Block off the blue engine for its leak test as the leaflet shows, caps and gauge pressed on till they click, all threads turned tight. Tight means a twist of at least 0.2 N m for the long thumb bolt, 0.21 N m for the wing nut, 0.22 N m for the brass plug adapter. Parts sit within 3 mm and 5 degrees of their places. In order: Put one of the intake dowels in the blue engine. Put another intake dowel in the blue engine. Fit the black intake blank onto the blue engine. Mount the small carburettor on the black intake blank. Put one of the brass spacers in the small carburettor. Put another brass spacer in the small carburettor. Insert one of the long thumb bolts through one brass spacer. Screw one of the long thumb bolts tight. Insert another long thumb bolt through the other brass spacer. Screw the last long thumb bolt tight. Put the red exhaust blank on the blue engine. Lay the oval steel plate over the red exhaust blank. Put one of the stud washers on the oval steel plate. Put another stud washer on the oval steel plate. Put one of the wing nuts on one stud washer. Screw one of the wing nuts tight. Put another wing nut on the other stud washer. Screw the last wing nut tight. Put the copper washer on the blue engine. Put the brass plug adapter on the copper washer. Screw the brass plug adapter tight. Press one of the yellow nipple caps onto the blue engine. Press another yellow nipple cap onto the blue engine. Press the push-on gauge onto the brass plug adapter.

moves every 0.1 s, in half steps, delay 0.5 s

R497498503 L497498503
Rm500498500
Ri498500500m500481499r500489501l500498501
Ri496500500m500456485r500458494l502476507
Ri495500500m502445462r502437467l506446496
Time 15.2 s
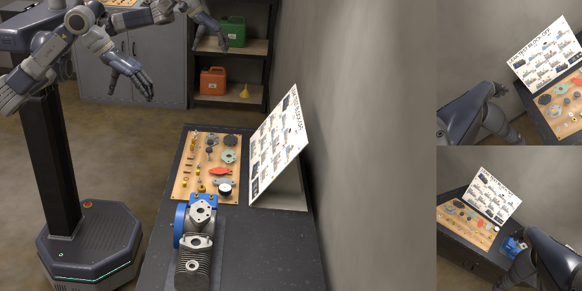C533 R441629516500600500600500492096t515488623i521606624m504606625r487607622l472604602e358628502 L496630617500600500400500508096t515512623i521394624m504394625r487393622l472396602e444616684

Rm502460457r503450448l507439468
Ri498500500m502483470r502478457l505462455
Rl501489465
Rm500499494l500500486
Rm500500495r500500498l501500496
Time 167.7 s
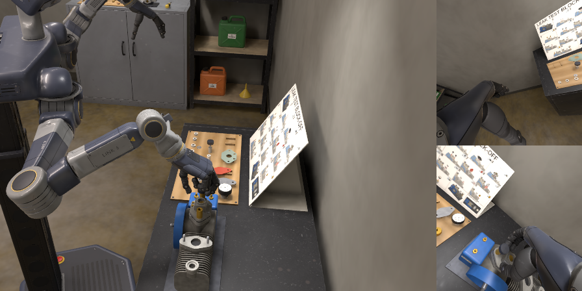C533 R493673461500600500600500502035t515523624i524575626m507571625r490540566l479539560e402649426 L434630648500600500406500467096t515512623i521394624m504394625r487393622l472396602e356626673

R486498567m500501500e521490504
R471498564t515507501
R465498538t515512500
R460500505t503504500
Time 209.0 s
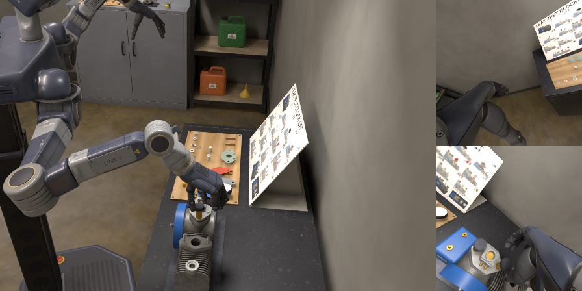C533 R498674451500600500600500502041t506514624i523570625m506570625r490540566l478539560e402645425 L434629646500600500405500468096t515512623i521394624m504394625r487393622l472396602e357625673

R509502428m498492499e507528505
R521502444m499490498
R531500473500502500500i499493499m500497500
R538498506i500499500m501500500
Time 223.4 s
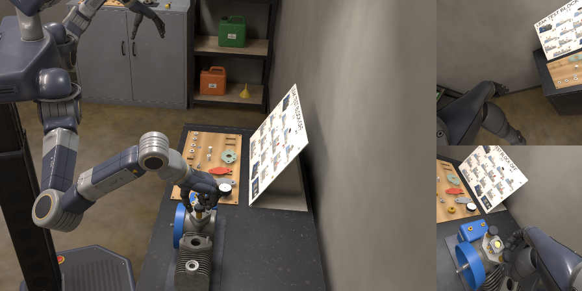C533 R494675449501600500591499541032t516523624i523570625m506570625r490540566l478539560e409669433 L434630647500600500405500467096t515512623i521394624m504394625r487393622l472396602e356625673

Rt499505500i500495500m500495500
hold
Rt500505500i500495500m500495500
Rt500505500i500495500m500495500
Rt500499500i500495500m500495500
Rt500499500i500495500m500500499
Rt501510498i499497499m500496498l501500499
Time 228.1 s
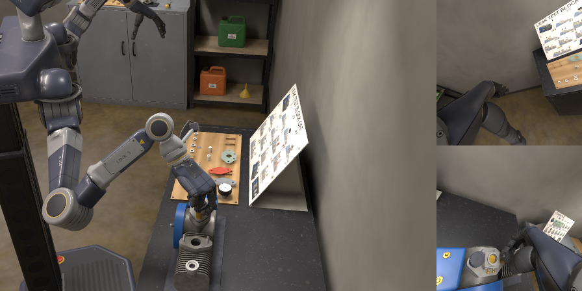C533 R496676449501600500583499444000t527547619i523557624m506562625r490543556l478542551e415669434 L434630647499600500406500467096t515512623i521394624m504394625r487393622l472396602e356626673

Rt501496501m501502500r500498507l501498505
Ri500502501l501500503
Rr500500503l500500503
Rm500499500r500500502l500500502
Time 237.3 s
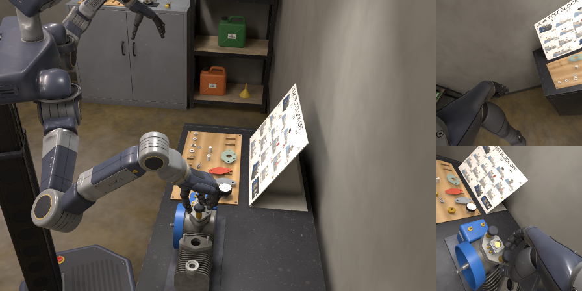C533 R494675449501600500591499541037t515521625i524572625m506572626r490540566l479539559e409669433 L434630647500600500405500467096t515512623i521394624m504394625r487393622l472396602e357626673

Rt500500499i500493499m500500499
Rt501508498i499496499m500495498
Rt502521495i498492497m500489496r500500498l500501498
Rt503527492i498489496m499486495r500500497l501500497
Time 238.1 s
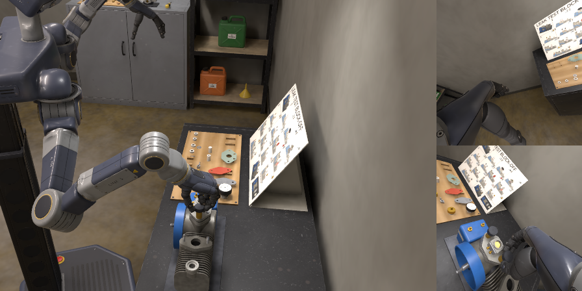C533 R495675449501600500591499541019t515528624i524561626m506564626r490540566l479539559e409669433 L434630647500600500405500467096t515512623i521394624m504394625r487393622l472396602e356626673

Rr500500497l500500498
R498498498500516500500
R498498498500544500500r500501497l500501498
R498498498500564500500t503525491i498488495m500486494l500501498
R500498498500570500500t505528489i497487494m500484492l500501498e496500499
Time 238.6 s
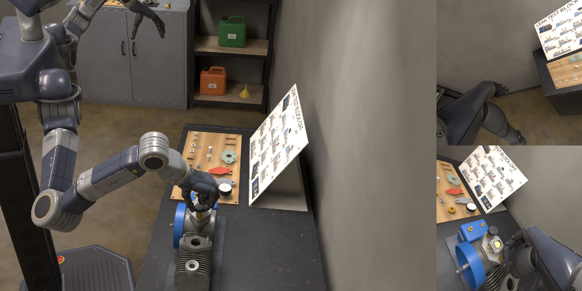C533 R494675449501600500591499541017t515530625i524560626m506563626r490540561l479540556e409669433 L434630647500600500405500467096t515512623i521394624m504394625r487393622l472396602e357626673

R499498496500554500500t509531487i497486494m499481491r499501499
R499498494500528500500t512533487m498480491l500501499
Rt514532486r499501499
Rt514533486m499479490r500502499
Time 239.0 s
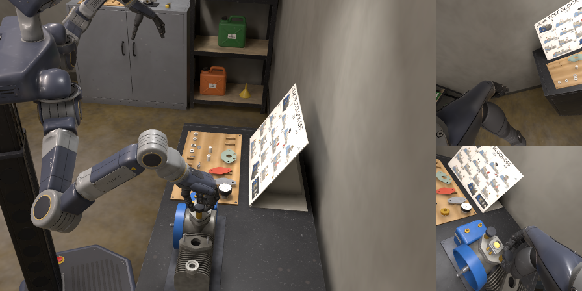C533 R494675449500600500596499527017t513530624i524560626m506564626r491540558l479540553e408670433 L434630647500600500405500467096t515512623i521394624m504394625r487393622l472396602e357626673

hold
R499498494500522500500
R499498494500558500500t514532486
R497498495498564500500
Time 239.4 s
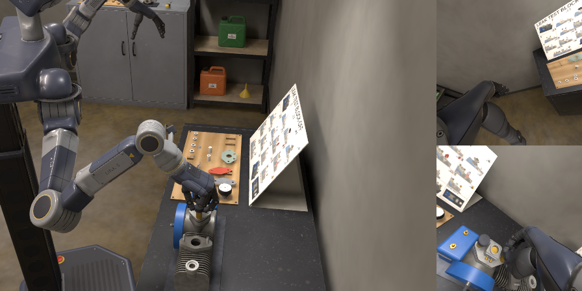C533 R495675450501600500600499490015t508531624i524557624m506565626r490542557l478542551e408670433 L434630647500600500406500467096t515512623i521394624m504394625r487393622l472396602e356626673

R497496495498536500500
Rt516532486i496488495
hold
Rt518532486m498478489
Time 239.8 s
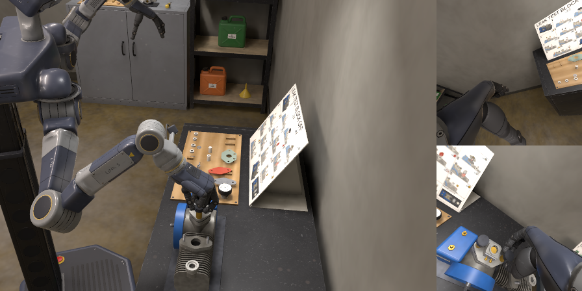C533 R494675449501600501599499484015t509531624i525558625m506565626r490543556l478542551e408670433 L434630647500600500405500467096t515512623i521394624m504394625r487393622l472396602e356626673

R497498497500500500500
Rt502524489i498488495m499477488
Rt492514494i498488495m500483493
R485498499i498487495
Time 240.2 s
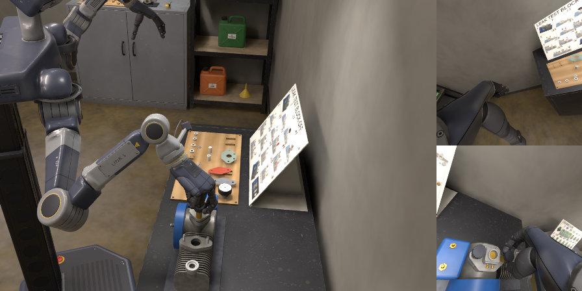C533 R495675450501600500590499457015t509531624i525557624m507566626r490543556l478542551e412669434 L434630647500600500405500467096t515512623i521394624m504394625r487393622l472396602e356626673

Rm499484493
Rt493514493i498485494m500482492
hold
Rt494513492i498485494
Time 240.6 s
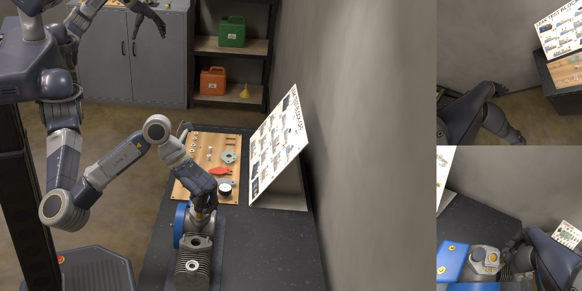C533 R496675449502600500590499457000t527549618i523556624m505560625r490543556l478542551e412669434 L435630647499600500405500467096t515512623i521394624m504394625r487393622l472396602e356626673

Rt493507495i498490496m498486493r500499501l501499501
Rt492490502i500503500m499497497r500499502l501498503
Rt490474505i501515502m499508499r500496506l500499505
Rt489470506i501518502m500511500r500498506l501498507
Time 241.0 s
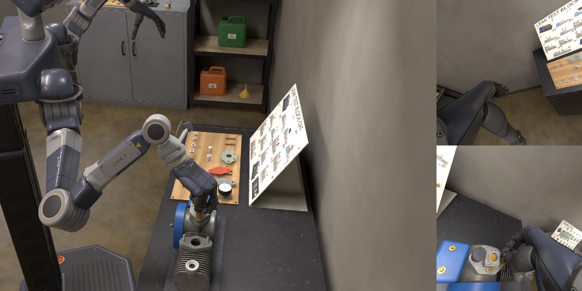C533 R496675450502600500590498457000t526550619i523556625m506561626r490543556l478542551e412669434 L434630647500600500406500467096t515512623i521394624m504394625r487393622l472396602e356626673

Rt487467506i501513501m500511500l500499505
Rt490483501m500506500r500500502l501499503
Rt497497500m500501500r500500502
Rt501504500i500500499r500500502l500500501
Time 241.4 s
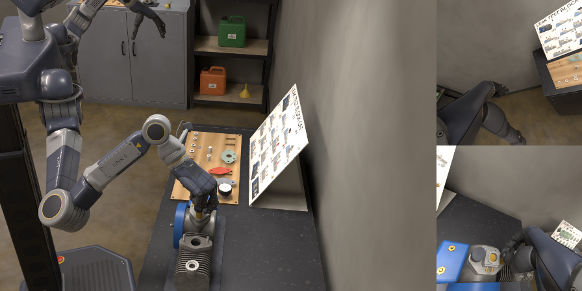C533 R496675449502600500590498457000t527549618i522557625m506561626r490542557l479541552e412669434 L434630647500600500405500467096t515512623i521394624m504394625r487393622l472396602e356626673

Ri500499499r500500502
Rt501503500r500500502
Rt500502501i500499500
hold
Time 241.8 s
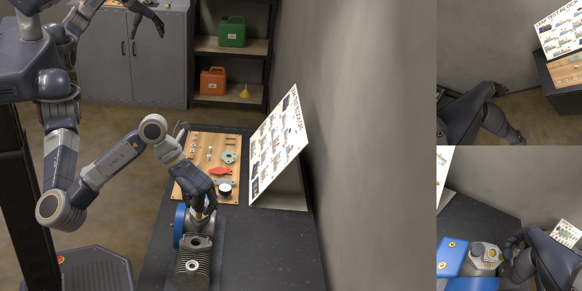C533 R494675449501600500590499457043t514516624i524574626m506573625r490540563l479539559e412669434 L433629647500600500405500467096t515512623i521394624m504394625r487393622l472396602e356626673

Rt500498500i500502500m500503500
R498486498500502500500t500489500i500511500m500511500
R497470497t500481500i500519500m500519500
R498462500500496500500t500476500i500524500m500524500
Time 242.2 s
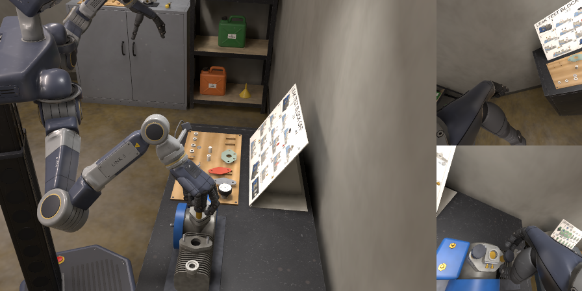C533 R495675449501600500590499457038t515520624i524573625m506573625r490540566l478539560e412669434 L434630647500600500405500467096t515512623i521394624m504394625r487393622l472396602e357626673

R498466509500490502500t500482499i500515500m500518499
R502476536500484500500i500509499m500510499
R508484568500482500500m500503500e534484505
R514498591500484500500e543488511
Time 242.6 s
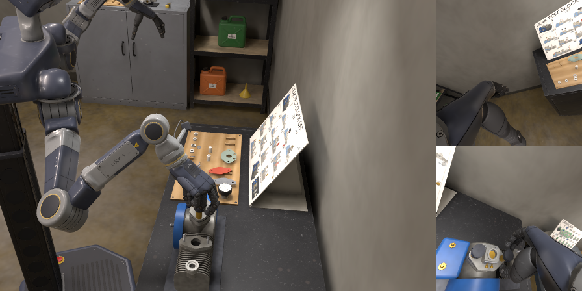C533 R494674449501600500590499457044t515517624i524576625m506577625r490540566l478539560e412669434 L434630647500600500405500467096t515512623i521394624m504394625r487393622l472396602e356626673

R514510601500484500500i500501500e547498519
R514520603500482500500e549506526
R514528603500482500500e549508528
R514532601500484500500e548510531
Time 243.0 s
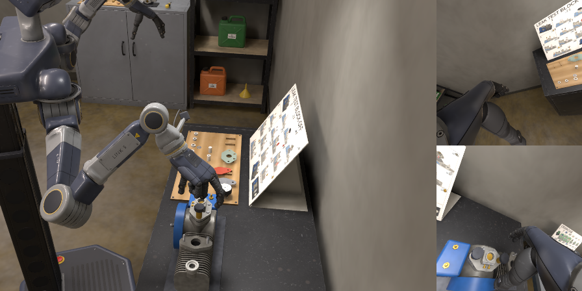C533 R495667452500600500593500463091t515494624i524599626m506601625r490540566l478539560e416665433 L434630647500600500405500467096t515512623i521394624m504394625r487393622l472396602e357626673

R511534600502484500500e546512535
R513536599502482500500e545512539
R513540599500482500500e544512542
R513542597500484500500e542512544
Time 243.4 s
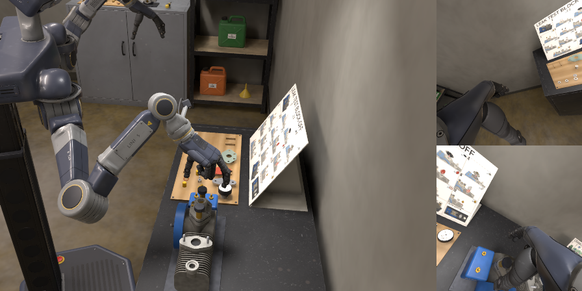C533 R498669473500600500597500475094t515493624i524601625m506601625r490540566l478539560e426664437 L434630647500600500405500467096t515512623i521394624m504394625r487393622l472396602e357625673

R512544596502484500500e538514545
R512546594502484498500e534516544
R512548594500482498500
R514552591500482500500
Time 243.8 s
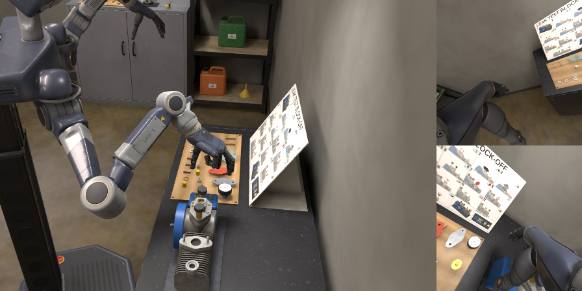C533 R502677496500600500599500488094t515493624i524601625m506601625r490540566l478539560e436666444 L434630647500600500405500467096t515512623i521394624m504394625r487393622l472396602e356626673

R513556587500484500500
R510564584502484500500
R510570576502484498500e513520542
R507562554502488498500e506516529
